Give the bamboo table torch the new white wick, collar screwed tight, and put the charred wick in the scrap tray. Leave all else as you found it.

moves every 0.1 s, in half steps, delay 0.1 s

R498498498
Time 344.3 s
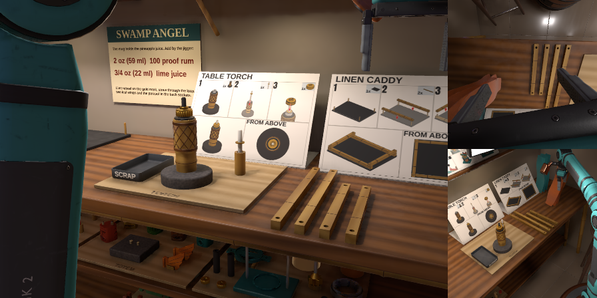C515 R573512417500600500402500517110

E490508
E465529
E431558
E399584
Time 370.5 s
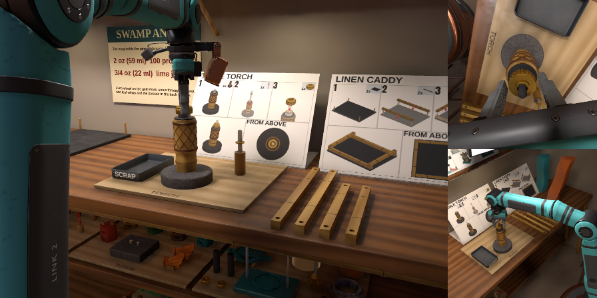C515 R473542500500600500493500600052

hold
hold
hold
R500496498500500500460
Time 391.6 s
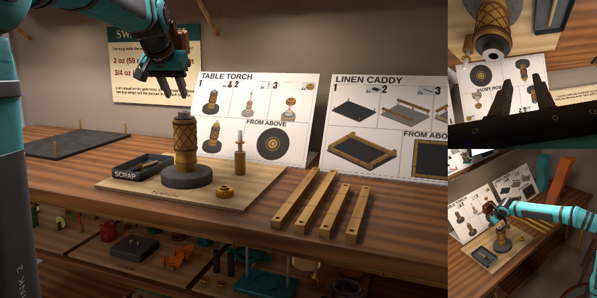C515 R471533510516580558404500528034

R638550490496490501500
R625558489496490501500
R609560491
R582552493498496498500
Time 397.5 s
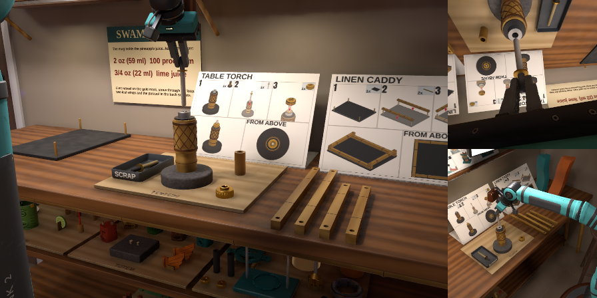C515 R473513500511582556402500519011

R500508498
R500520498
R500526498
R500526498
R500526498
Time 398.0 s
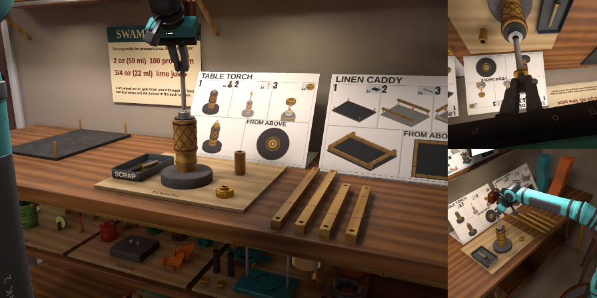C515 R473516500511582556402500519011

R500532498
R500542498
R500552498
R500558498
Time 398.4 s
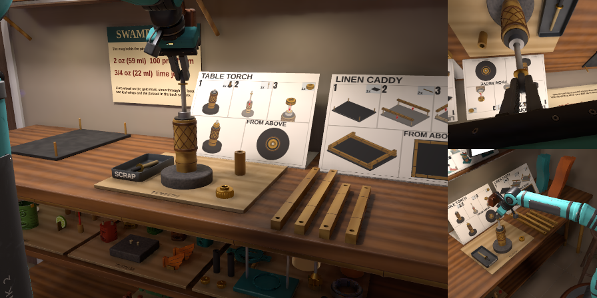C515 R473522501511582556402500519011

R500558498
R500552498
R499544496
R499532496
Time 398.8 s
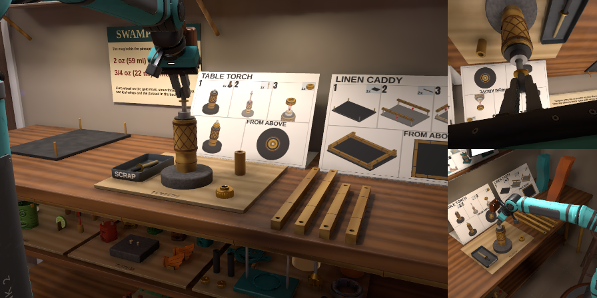C515 R473533501511582556402500519011

R499524496
R500512498
hold
R500500498
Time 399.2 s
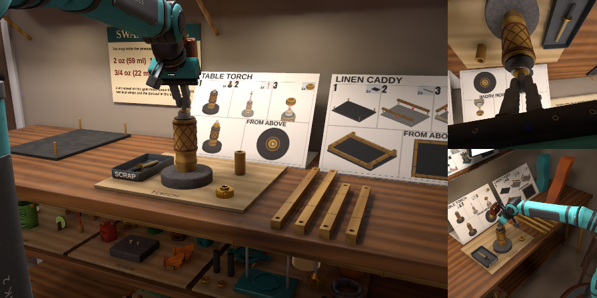C515 R473538500511582556402500519011

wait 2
R500500498500500500540
R500500498500500500540
R500500498500500500540
R500498498500500500520
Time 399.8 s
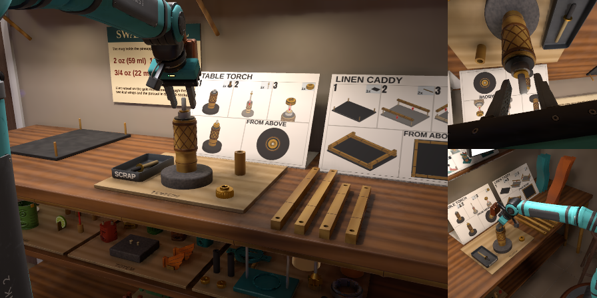C515 R473538500511582556402500519049

hold
hold
R500486498
R500466498
R505444493498496498500
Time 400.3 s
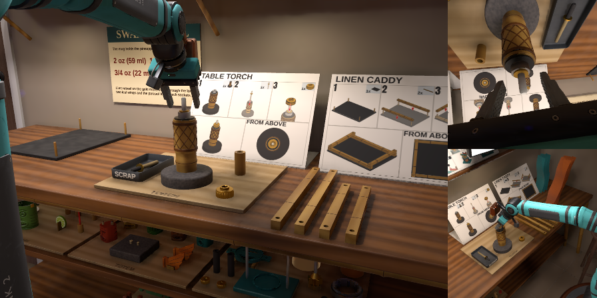C515 R473538500511582556402500519058

R511430486495488493500
R525438471487474484500
R541462455480456477500
R557500439470438469500
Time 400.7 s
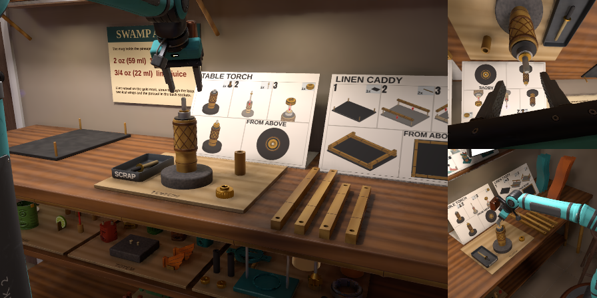C515 R476527497510584553401506509058

R567536427464420464500
R566564426460408464500
R561584429458400465500
R552598436459398472500
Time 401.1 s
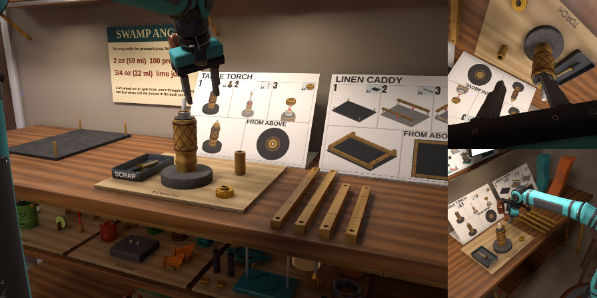C515 R487534485507592538412524458058

R544608445459396475500
R536614452460394481500
R529618459462392487500
R520614466467400493500
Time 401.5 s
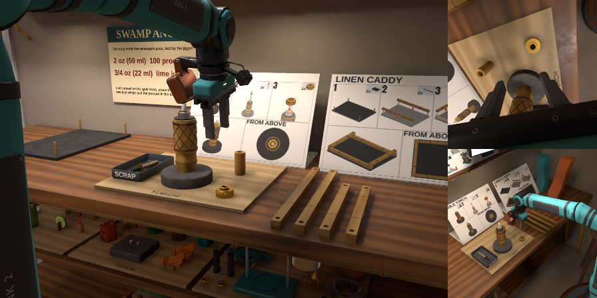C515 R495553476503598518461517410058

R513608475470416497500
R506590485480440499500
R504572492486466500500
R500546494494486500500
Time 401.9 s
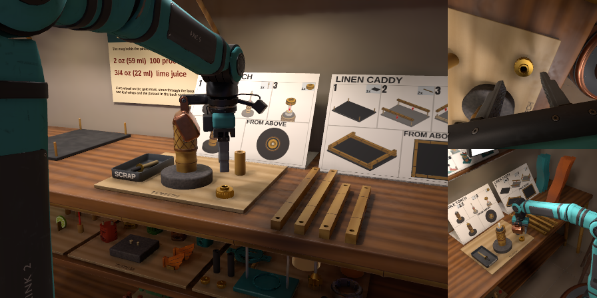C515 R498572472500600502509502400058

R498524496498496500500
R498506498
hold
hold
hold
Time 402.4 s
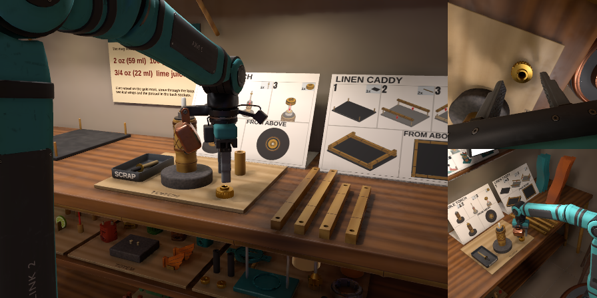C515 R498576472500600500512500401058

R498512500
R498526500
R500540498
R500544498
R500540498
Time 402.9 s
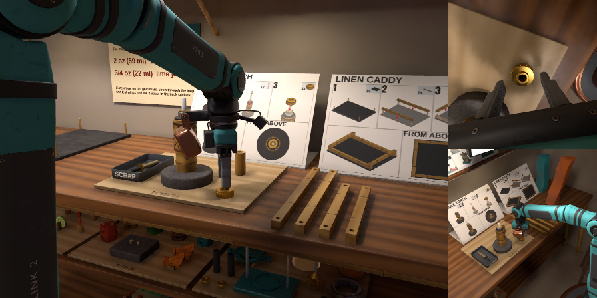C515 R498580472500600500512500401058

R498534498
R498522498
hold
hold
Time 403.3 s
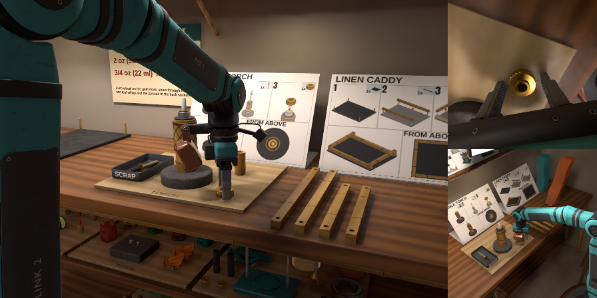C515 R498587472500600500512500401058

hold
R500496500500500500460
R500496500500500500460
R500498498500500500460
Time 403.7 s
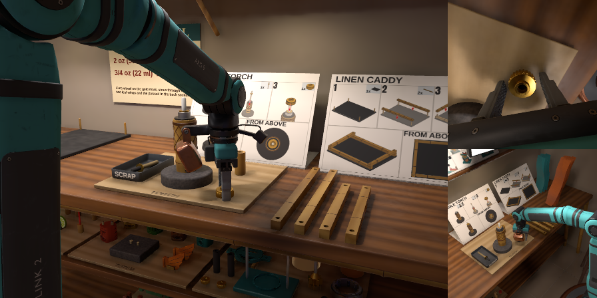C515 R498587472500600500512500401044

R498498498500500500490
R498494498500498500490
R498476500500498500490
R498452500500494500500
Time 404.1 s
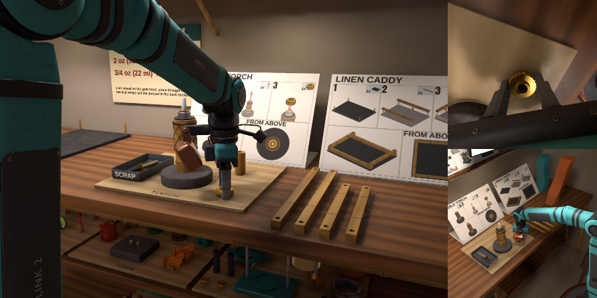C515 R498587472500600500513500401041

R496416501500482500500
R493390505500468500500
R488368512500454500500
R482358516500446500500
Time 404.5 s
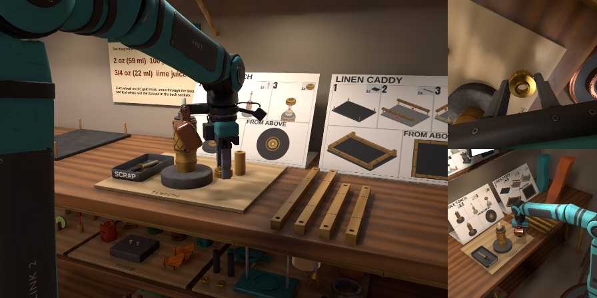C515 R498572473500600500525500403041

R475356526500440500500
R467358534500440500500
R458364546500440500500
R447372556500440500500
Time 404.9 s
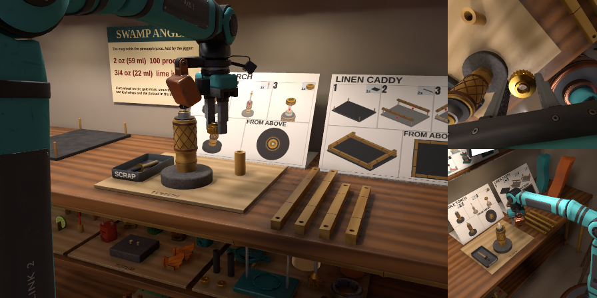C515 R493547478500600500558500419041

R436388569500440500500
R427408580500442500500
R426442580500452500500
R432474574500462500500
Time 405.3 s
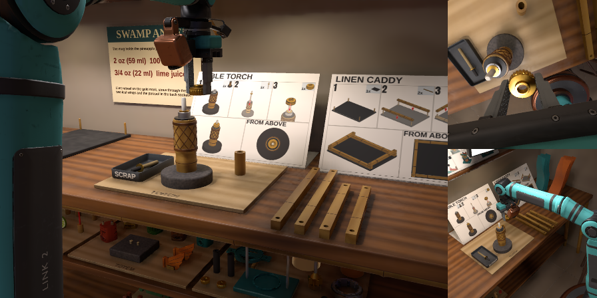C515 R482528490500600500583500445041

R450508552501478502500
R470526532501488502500
R486522512
R495510503
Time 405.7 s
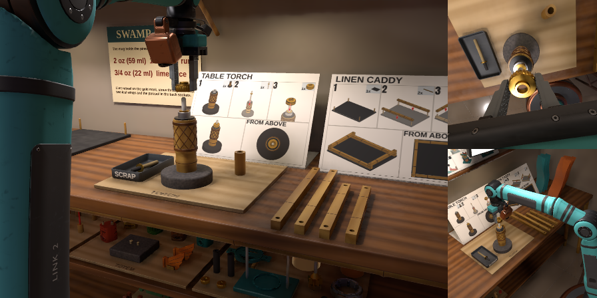C515 R474529499500600500590500457041

hold
hold
R500514500
R500528500
R500542500
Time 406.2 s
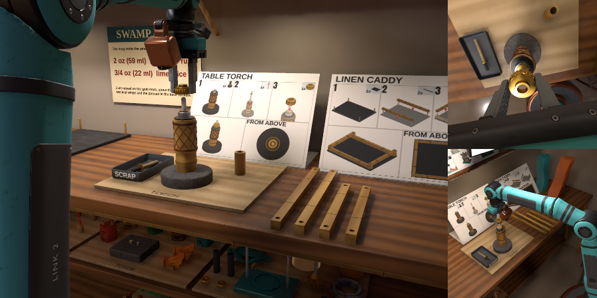C515 R473530500500600500590500457041

R501542497
R501536497
R499530498502500499500
R499522498
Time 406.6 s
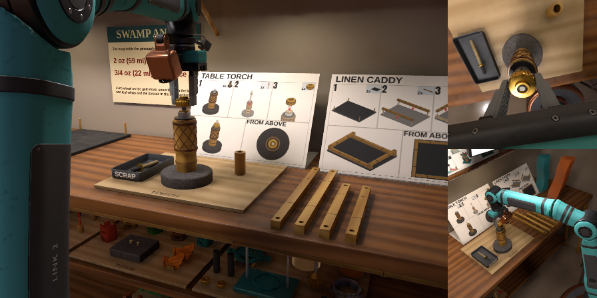C515 R473538500500600500590500457041

R499518498
R499510498
R499504498500508500500
R499502498500544500500
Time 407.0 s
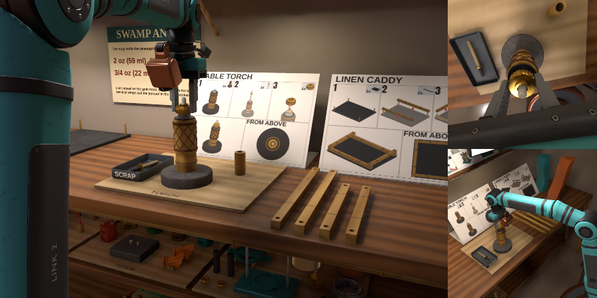C515 R473542500500600500590500457041

R499502498500588500500
R499502498500618500500
R499502498500628500500
R501502498500630500500
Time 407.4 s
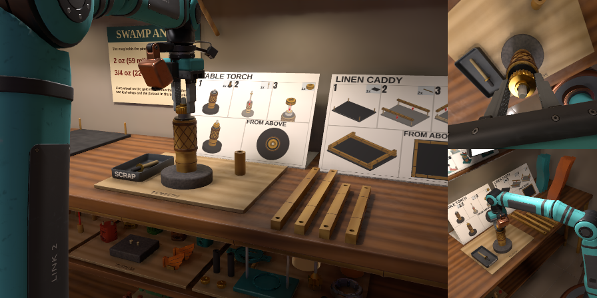C515 R473542500500600500564500423041

R501502498500632500500
R501502498500632500500
R500502500500632500500
R500502500500632500500
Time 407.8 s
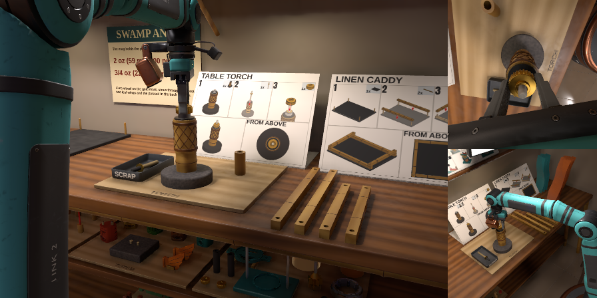C515 R473542500500600500489500401041

R500502500500632500500
R500502500500630500500
R500502500500630500500
R500502500500632500500
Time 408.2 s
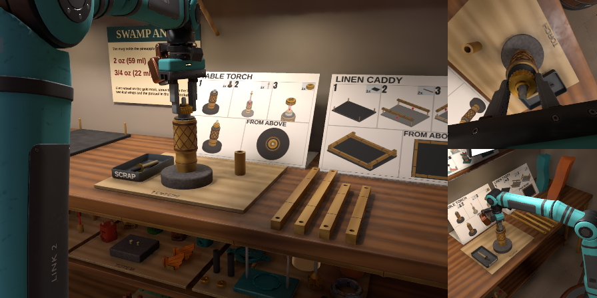C515 R473542500500600500420500439041

R500502500500632500500
R500502500502632500500
R500502500502630500500
R500502500502632500500
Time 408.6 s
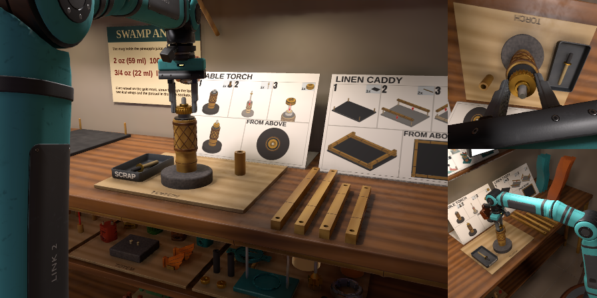C515 R473542500500600500401500516041

R500502500500632500500
R500502500500632500500
R500502500500630500500
R500502500500630500500
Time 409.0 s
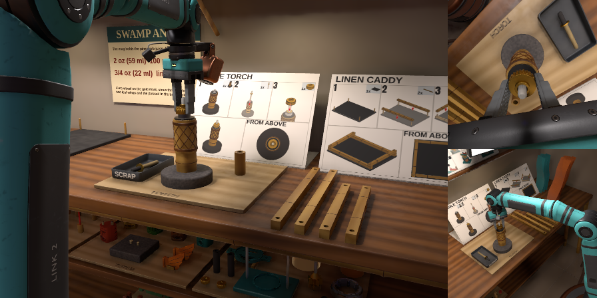C515 R473542500500600500444500583041

R500502500500632500500
R500502500500632500500
R502502500500632500500
R502502500500632500500
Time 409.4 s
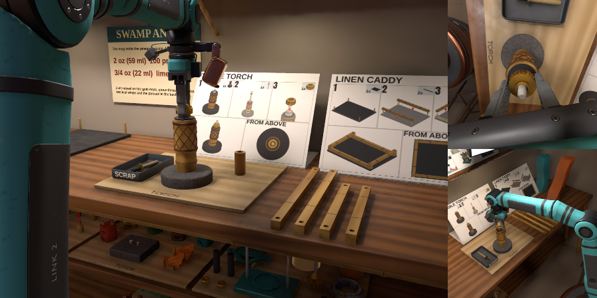C515 R473542500500600500521500598041

R502502499500632500500
R502502499500630500500
R501502499500630500500
R501502498500610500500
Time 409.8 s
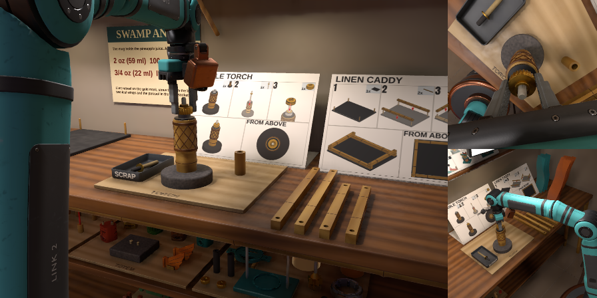C515 R473543500500600500585500552041

R501502498500570500500
hold
hold
hold
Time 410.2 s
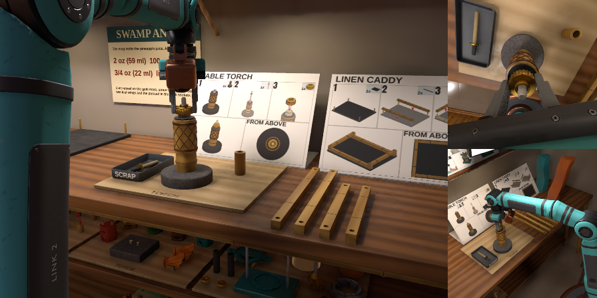C515 R473543500500600500600500505041

R500502498500500500511
hold
hold
hold
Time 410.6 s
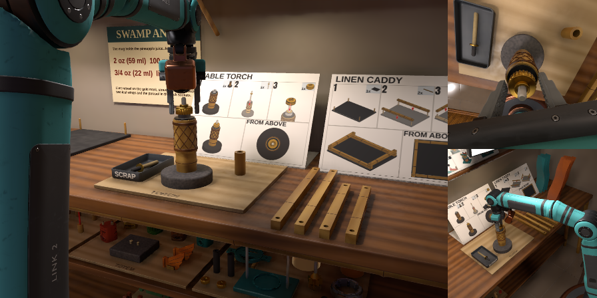C515 R473543500500600500600500505052

R500496498500496500500
R500498498500458500500
R500498498500414500500
R498498498500380500500
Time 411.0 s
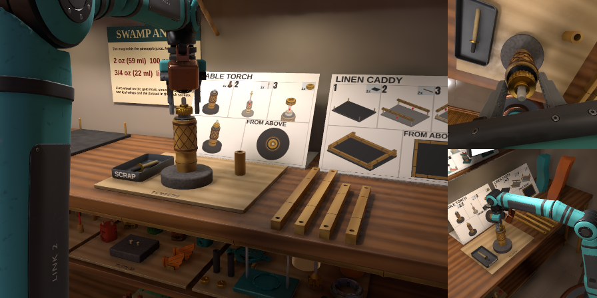C515 R473543500500600500598500518052

R499496498500370500500
R499496497501368498500
R500496497501368498500
R499498498502366499500
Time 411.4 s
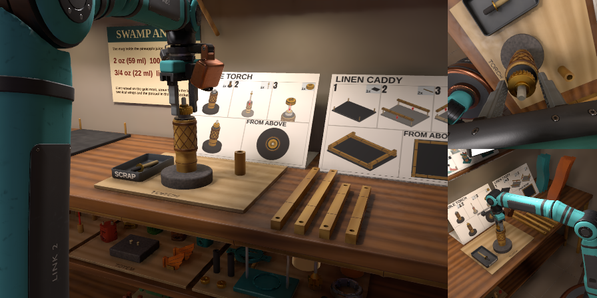C515 R473543500500600500555500583052

R499498498500366500500
R499498498500366500500
R500496498500368500500
R500496498500368500500
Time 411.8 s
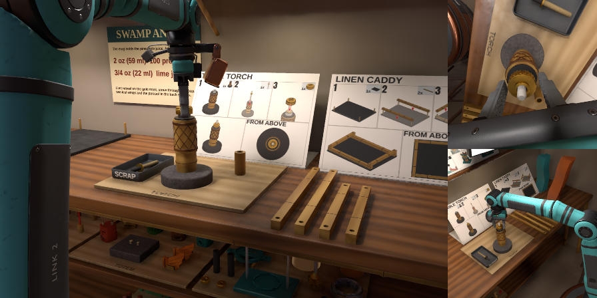C515 R473543500500600500476500597052

R499496497500368500500
R499498497500366500500
R500498497501366501500
R501496497501368502500
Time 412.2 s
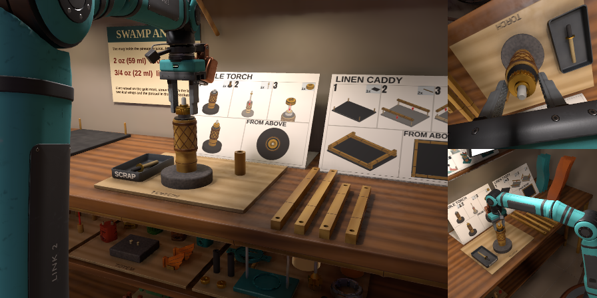C515 R473543500501600500412501548052

R499496498500368500500
R500496498500368500500
R500498498500366500500
R500498498500366500500
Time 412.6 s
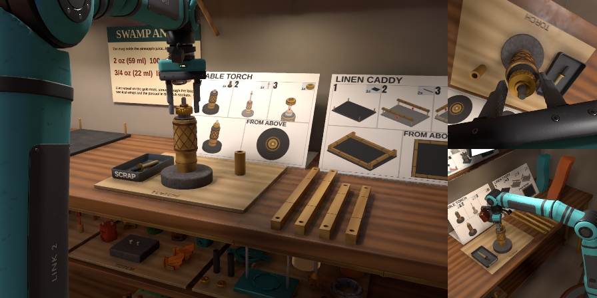C515 R473543500500600500405500468052

R499498497500368500500
R498496499500368500500
R499496498500368500500
R499496498500370500500
